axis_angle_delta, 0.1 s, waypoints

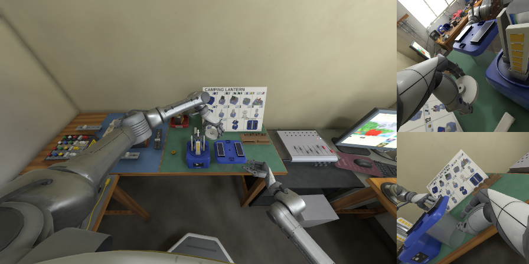R 517 -183 72, 33 92 -21, 94 -34 0, 4, tips 16 36 134, 17 65 136, 7 47 80, -11 44 72. L 692 6 98, 0 -2 -100, 26 97 -2, 78, tips 11 -3 134, 26 -96 136, 7 -98 135, -11 -47 60. Base. Head 8 46. Camera 135 10 684, 69 10 -72, 14 -99 0

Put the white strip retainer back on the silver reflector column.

right position: 0.0 0.0 0.0; rotation: -0.92 0.23 -0.32 0.1; gripper: 0.3; thumb: -0.1 0.0 0.0; index: 0.0 0.0 0.0; middle: 0.0 0.0 -0.1; ring: 0.0 0.0 0.0
left position: -2.3 1.1 10.0; rotation: 0.06 0.53 -0.85 0.6; gripper: 6.4; thumb: -0.1 -1.3 0.0; index: -0.1 0.6 0.0; middle: 0.0 0.7 0.0; ring: 0.0 0.0 0.0
base: 0.0 0.0 0.0
head: -0.2 0.3
